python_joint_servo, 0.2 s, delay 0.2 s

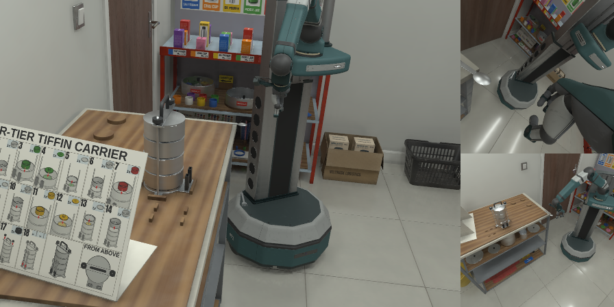R joints 44 48 85 75 171, 401 -345 945, 18 -4 -98, -79 59 -17, 13, tips 18 27 106, 17 67 107, 6 44 74. Torso joints 701. Base. Camera 1817 -1275 1620, -79 42 -45, 44 90 6
arm.servo_j([0.772, 0.836, 1.485, 1.305, 2.982])
arm.gripper.move(0.013)
arm.move_thumb(0.018, 0.027, 0.106)
arm.move_index(0.017, 0.067, 0.107)
arm.move_middle(0.006, 0.044, 0.074)
torso.move(0.701)
base.move(0.000, 0.000, 0.000)

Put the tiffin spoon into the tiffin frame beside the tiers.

arm.servo_j([0.769, 0.837, 1.483, 1.305, 2.985])
arm.gripper.move(0.014)
arm.move_index(0.018, 0.068, 0.107)
base.move(0.000, 0.000, -0.155)
